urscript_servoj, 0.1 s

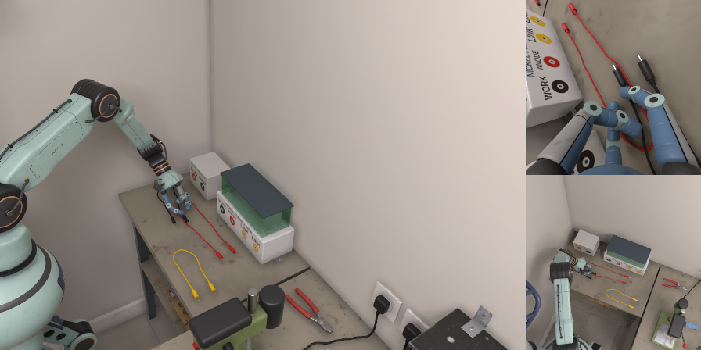R joints -29 58 84 -57 59 -36, 520 118 30, 21 -65 -73, -22 70 -68, 26, tips 0 29 103, 14 11 148, -14 8 146. Torso joints 280. Camera 50 -990 1047, 48 66 -58, 83 -55 6
servoj([-0.5062, 1.0181, 1.4653, -0.9936, 1.0228, -0.6205])
rq_move(208)
set_thumb([0.000, 0.029, 0.103])
set_index([0.014, 0.011, 0.148])
set_middle([-0.014, 0.008, 0.146])
set_torso([0.280])

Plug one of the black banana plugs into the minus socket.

servoj([-0.5076, 0.9925, 1.4783, -0.9865, 1.0307, -0.6322])
rq_move(211)
set_index([0.014, 0.009, 0.147])
set_middle([-0.015, 0.008, 0.146])
